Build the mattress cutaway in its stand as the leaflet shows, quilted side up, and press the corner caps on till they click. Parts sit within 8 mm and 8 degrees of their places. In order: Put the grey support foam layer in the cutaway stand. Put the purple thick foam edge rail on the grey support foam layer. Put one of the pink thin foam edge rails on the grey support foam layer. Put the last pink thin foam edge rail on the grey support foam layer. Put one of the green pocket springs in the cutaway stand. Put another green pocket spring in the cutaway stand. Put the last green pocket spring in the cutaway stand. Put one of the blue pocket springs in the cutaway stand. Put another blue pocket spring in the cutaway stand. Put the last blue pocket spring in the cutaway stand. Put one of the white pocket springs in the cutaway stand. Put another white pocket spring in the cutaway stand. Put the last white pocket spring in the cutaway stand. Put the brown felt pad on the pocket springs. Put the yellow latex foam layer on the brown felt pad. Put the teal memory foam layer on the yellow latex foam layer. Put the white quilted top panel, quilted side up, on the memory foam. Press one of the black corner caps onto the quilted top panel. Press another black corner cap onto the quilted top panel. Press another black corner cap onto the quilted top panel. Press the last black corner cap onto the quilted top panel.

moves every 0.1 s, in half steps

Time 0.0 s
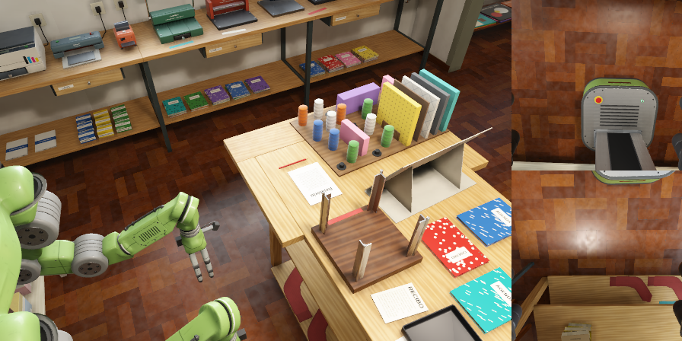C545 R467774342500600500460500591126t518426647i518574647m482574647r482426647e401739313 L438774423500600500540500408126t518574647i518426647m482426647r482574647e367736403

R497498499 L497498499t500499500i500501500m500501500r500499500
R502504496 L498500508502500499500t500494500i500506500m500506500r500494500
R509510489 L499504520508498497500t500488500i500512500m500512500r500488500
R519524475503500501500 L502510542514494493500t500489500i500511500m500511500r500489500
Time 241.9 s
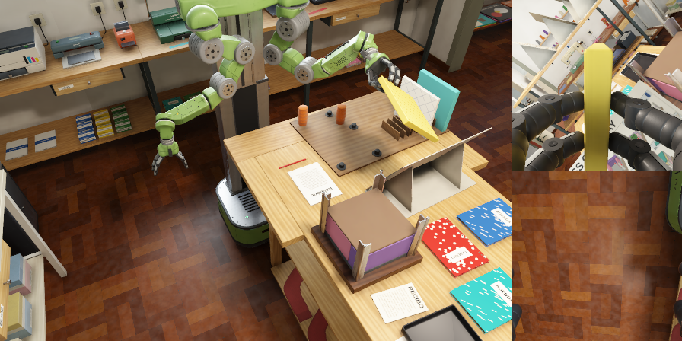C545 R381819578488599492591514539126t518426647i518574647m482574647r482426647e451740624 L608701547519516403435576499016t519516646i518484646m482484645r482516645e547739644

L437494405505500475500
L436500406506500477500
L434506404507500478500
L434512404507500478500
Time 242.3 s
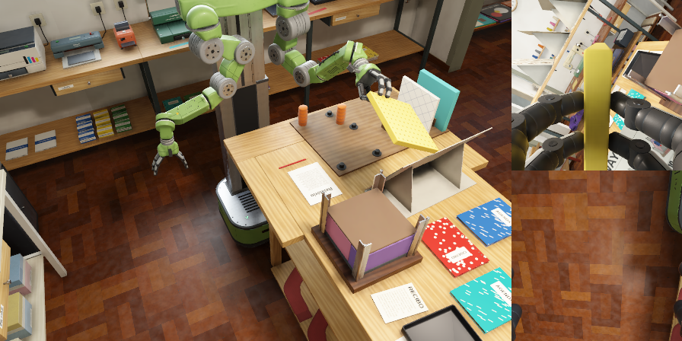C545 R381819578488599492591514539126t518426647i518574647m482574647r482426647e451740624 L595701527522517404448586503016t519516646i518484646m482484645r482516645e546738637

L436514406507498478500
L436518406507498478500
L436520406508498480500
L436522406508498480500
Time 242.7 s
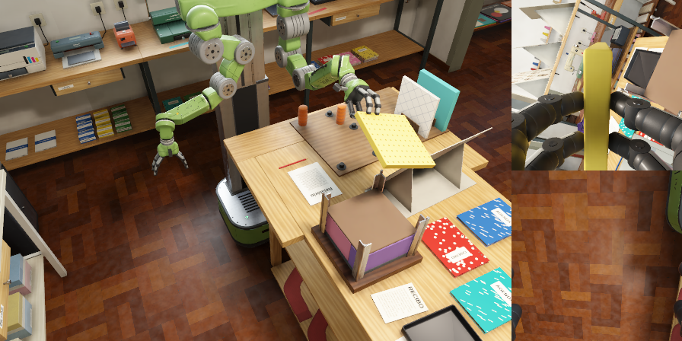C545 R381819578488599492591514539126t518426647i518574647m482574647r482426647e451740624 L582705507526519405461592508016t519516646i518484646m482484645r482516645e543737627

L437524408508498480500
L437528408508498480500
L436530410508498480500
L436532410508496480500
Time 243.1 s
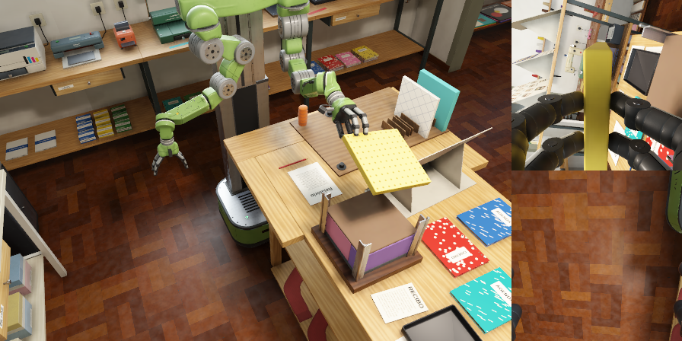C545 R381819578488599492591514539126t518426647i518574647m482574647r482426647e451740624 L572709490530521407472595513016t519516646i518484646m482484645r482516645e539734614

L437536412510496479500
L444542417510496479500
L451544429510496479500
L468540454506496481500
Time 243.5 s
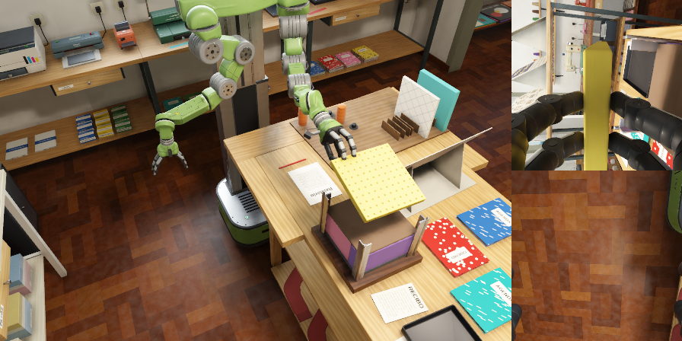C545 R381819578488599492591514539126t518426647i518574647m482574647r482426647e451740624 L560717473536523409485597519016t519516646i518484646m482484645r482516645e534731602

L484532480504496488500
L495520496503498493500
hold
L502500503
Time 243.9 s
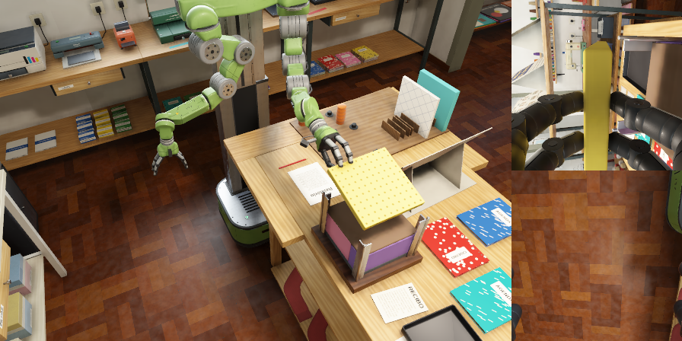C545 R381819578488599492591514539126t518426647i518574647m482574647r482426647e451740624 L558722470538523411491597521016t519516646i518484646m482484645r482516645e532731599

hold
hold
hold
L502498503
L503498505
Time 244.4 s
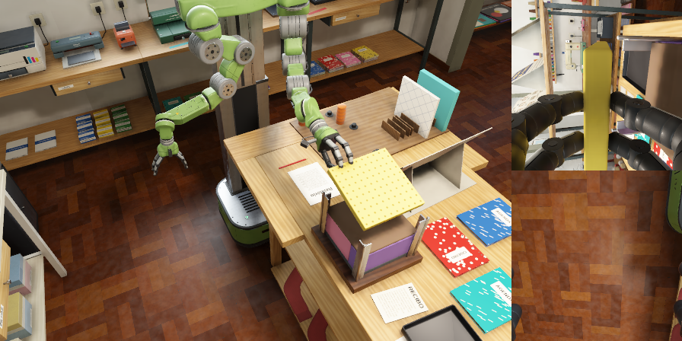C545 R381819578488599492591514539126t518426647i518574647m482574647r482426647e451740624 L558722469538523411491597521016t519516646i518484646m482484645r482516645e532731599

Lt499494497r500491497
hold
hold
hold
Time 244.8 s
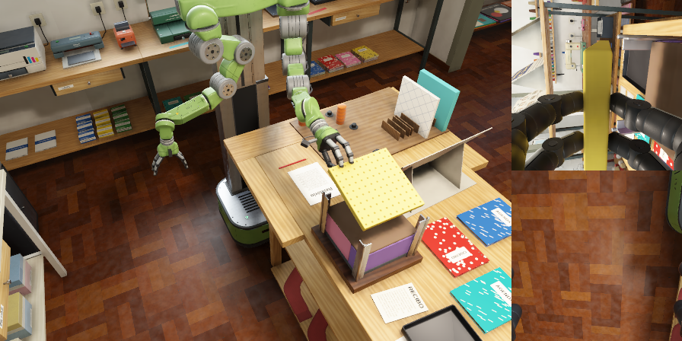C545 R381819578488599492591514539126t518426647i518574647m482574647r482426647e451740624 L558722470538523411491597521015t518515645i518484646m482484645r482516645e532731599

L501510502
L502524499
L505542497499502498500
L504552495
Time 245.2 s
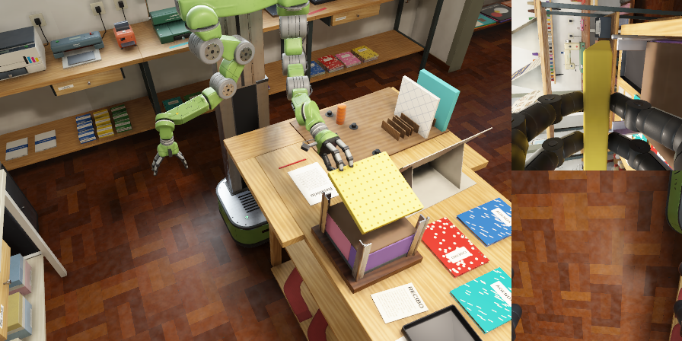C545 R381819578488599492591514539126t518426647i518574647m482574647r482426647e451740624 L559727469538523410491597521015t518515645i518484646m482484645r482516645e532733600

L504556495
L504552495
L504548495
L502546496
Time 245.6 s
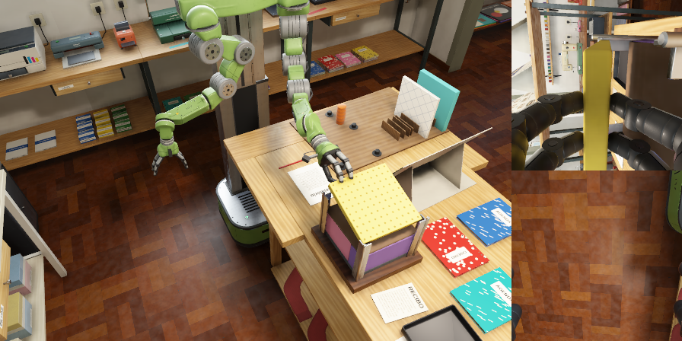C545 R381819578488599492591514539126t518426647i518574647m482574647r482426647e451740624 L559738467538522410492597521015t518515645i518484646m482484645r482516645e533736600

L502542496
L502540499
L501536502503500501500
L501534504507500503500
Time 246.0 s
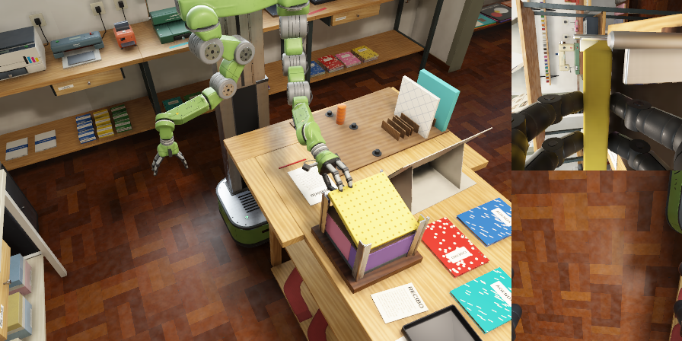C545 R381819578488599492591514539126t518426647i518574647m482574647r482426647e451740624 L560747466538523410491597522015t518515645i518484646m482484645r482516645e533739599

L501534504513500505500
L501536504520500508500t500494498r499492498
L501534504523500509500
L499530503521502510500i499508498m499507498r499490497
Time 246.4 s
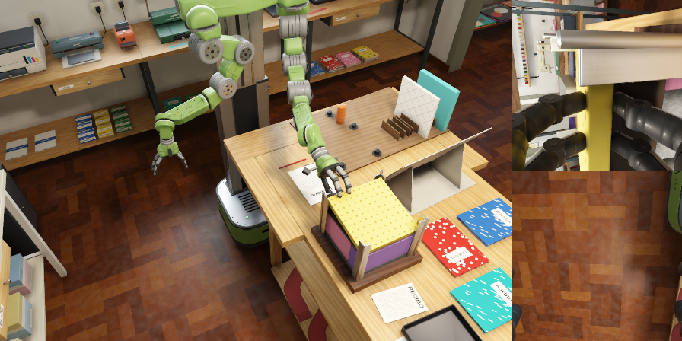C545 R381819578488599492591514539126t518426647i518574647m482574647r482426647e451740624 L559755467537535414487594533015t518517646i518486644m482486644r482517646e533736598

L501526502517502508500
L501518502513500505500t500491496i499506499m499505499r499488496
hold
hold
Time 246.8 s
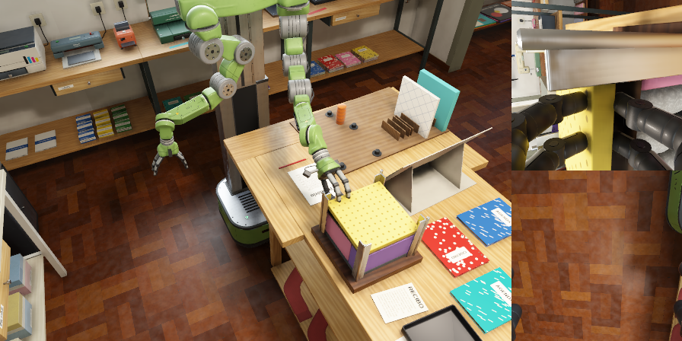C545 R381819578488599492591514539126t518426647i518574647m482574647r482426647e451740624 L559759467535544417483590541016t518518646i518485645m482486644r482518647e534734596

hold
L501500502
L502500503t500493497i499505499m499504499r499491496
L502502506504500502500t500498499i500502500m500501500r500497499
L500502510t500501500i500499500m500499500r500501500
L496502512504500502500t500501500i500499500m500499500r500501500
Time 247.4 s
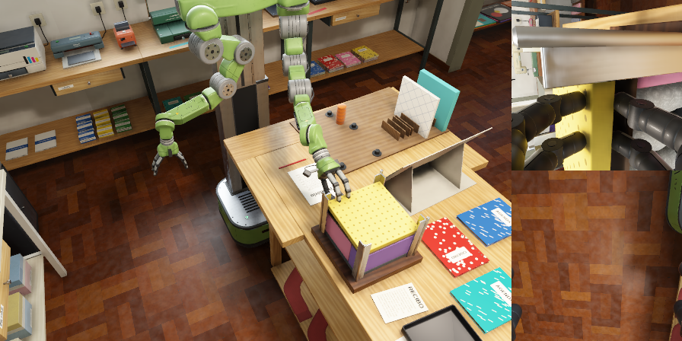C545 R381819578488599492591514539126t518426647i518574647m482574647r482426647e451740624 L559759467534545418483589542019t518519646i518484645m482484645r482518647e534734596

L494502516t500501500i500499500m500499500r500502500
L494498519t500502500i500499500m500499500r500503500
L495496521t500503500i500498500m500498500r500504500
L496490512r500504500
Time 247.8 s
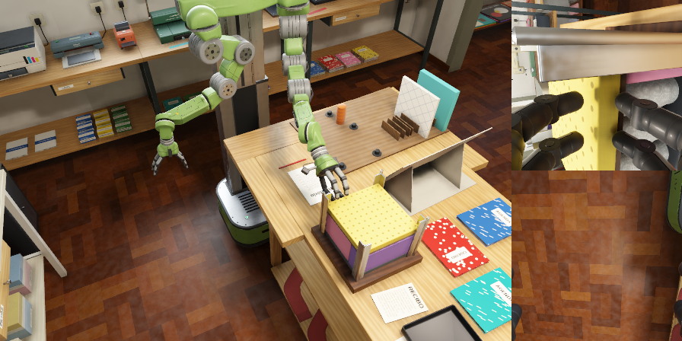C545 R381819578488599492591514539126t518426647i518574647m482574647r482426647e451740624 L558759471534546418482589543025t518522646i518481645m482481645r482522647e533735599

Li500497501m500497501
L499496503t500501500i500496501m500496501r500502499
Lt500501500r500500499
hold
Lm500498501
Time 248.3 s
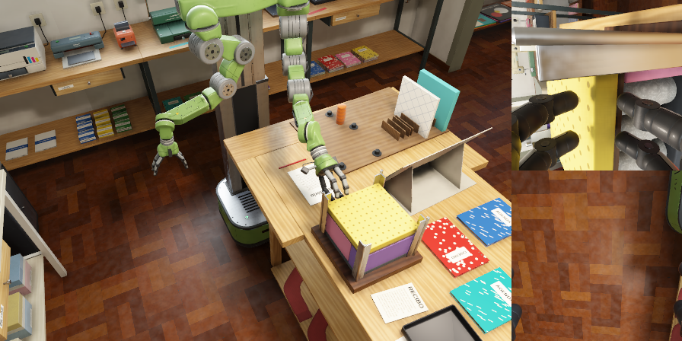C545 R381819578488599492591514539126t518426647i518574647m482574647r482426647e451740624 L558759471534546418482589543030t518524646i518477646m482477646r482524647e533735600

Li500499500
L498494508t500502500i500497500m500497500r500502500
L492488517m500498500
L488480535499500503500
L487470555498498508500
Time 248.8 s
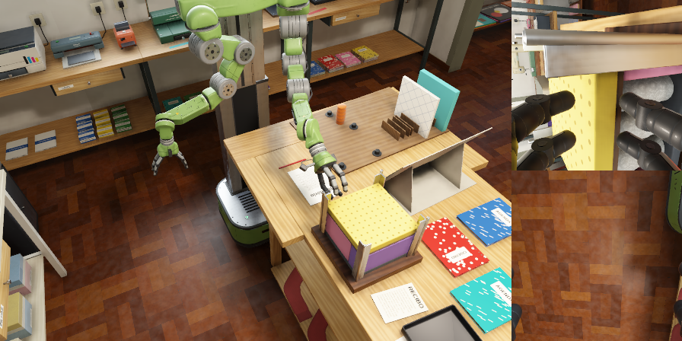C545 R381819578488599492591514539126t518426647i518574647m482574647r482426647e451740624 L556757474534546418482589543035t518525646i518474646m482475647r482526647e533737603

Re500498500 L500464575499498513500e503524558
L521462587499500520500
L543464594499500523500
L557464594500498524500
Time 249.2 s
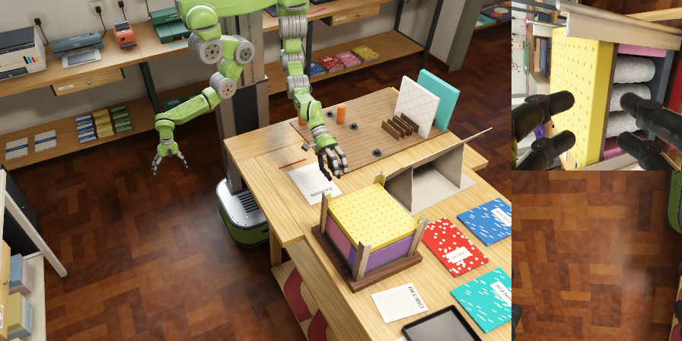C545 R381819578488599492591514539126t518426647i518574647m482574647r482426647e451739624 L559750491528549418471586541035t518526646i518474646m482475647r482526647e535741616

L565468591501498523500
L570470588500498522500
L571472587500498522500
L573474588499498520500
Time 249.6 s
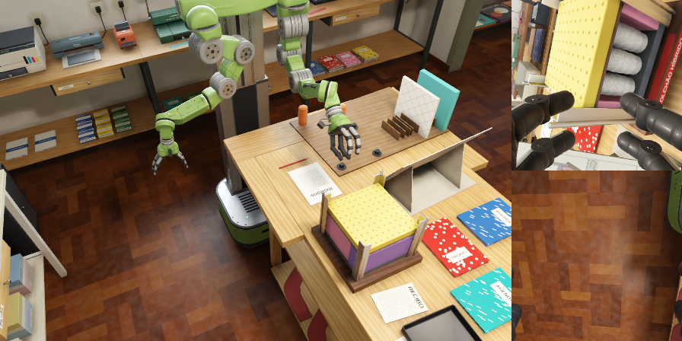C545 R381819578488599492591514539126t518426647i518574647m482574647r482426647e451739624 L572744509521553418457581541035t518526646i518474646m482475647r482526647e539741629

L573474588499498520500
L574476590499496520500
L574476590497496521500
L571480590496496519500
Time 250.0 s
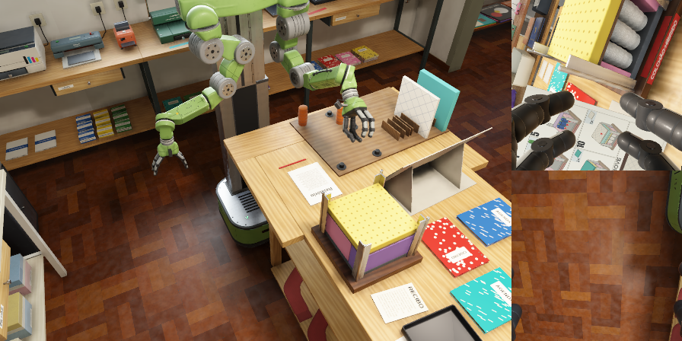C545 R381819578488599492591514539126t518426647i518574647m482574647r482426647e451739624 L587739527515554417445574538035t518526646i518474646m482475647r482526647e542740638

L571480590496496519500
L570482592495496518500
L570484592495494518500
L567486595495494518500
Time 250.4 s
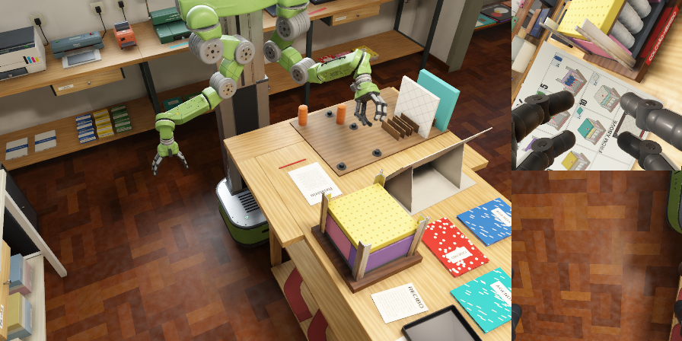C545 R381819578488599492591514539126t518426647i518574647m482574647r482426647e451739624 L601736546511553416435568534035t518526646i518474646m482475647r482526647e543738644

L566486596494492516500
L564490597494492516500
L559492597491492516500
Re500498500 L559492600491490516500e533540513
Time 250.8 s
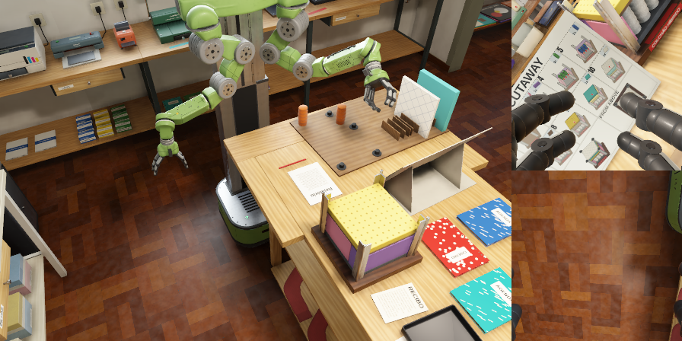C545 R381819578488599492591514539126t518426647i518574647m482574647r482426647e451739624 L613733565509549413426562527035t518526646i518474646m482475647r482526647e545736649

L557496601489490515500e532540515
L556498603489490515500e524516520
L554500604489488515500e514498524
L550500604489488512500
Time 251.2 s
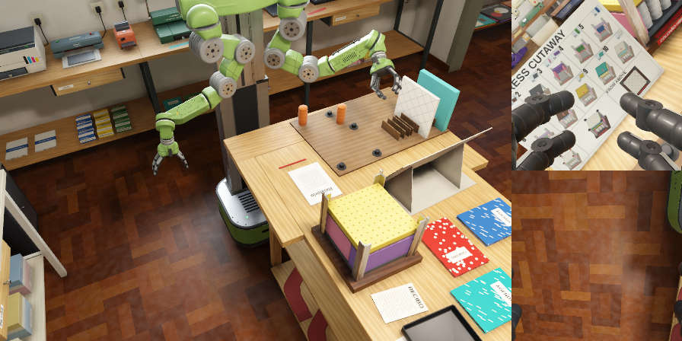C545 R381819578488599492591514539126t518426647i518574647m482574647r482426647e451739624 L625732585511543410418555516035t518526646i518474646m482475647r482526647e550741652

L550502604487488513500
L550504604487488513500
L551508606486486515500
L548510605485486513500
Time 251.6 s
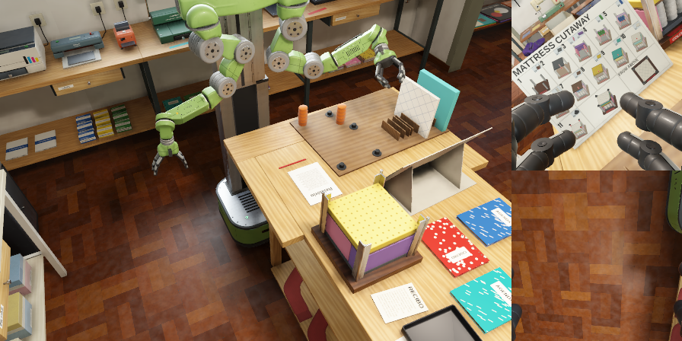C545 R381819578488599492591514539126t518426647i518574647m482574647r482426647e451739624 L633733604514537408413549506035t518526646i518474646m482475647r482526647e555740658

L547514604485486513500
L548516603485486513500
L549520600485484513500
L549524600483484514500
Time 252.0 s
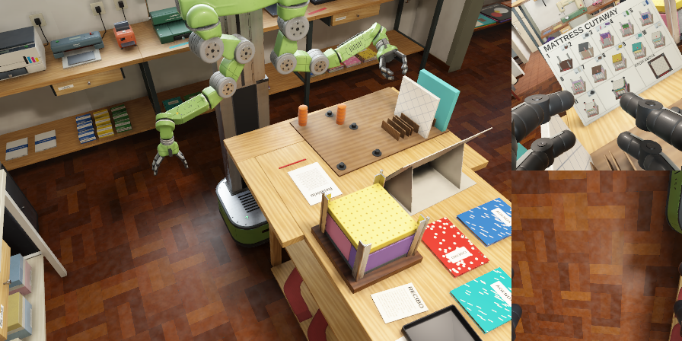C545 R381819578488599492591514539126t518426647i518574647m482574647r482426647e451739624 L645736628521527406409539491035t518526646i518474646m482475647r482526647e560739665

L551532596483484514500
L553538592483484514500
L556548583481484515500
L559556576481484515500
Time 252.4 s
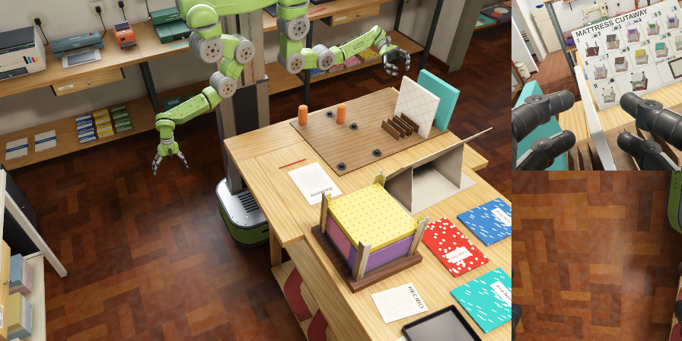C545 R381819578488599492591514539126t518426647i518574647m482574647r482426647e451739624 L656744646528517406407528477035t518526646i518474646m482475647r482526647e569739673

L562562569481484518500
L563568564481482518500
L560568556480482516500
L552566547480482516500
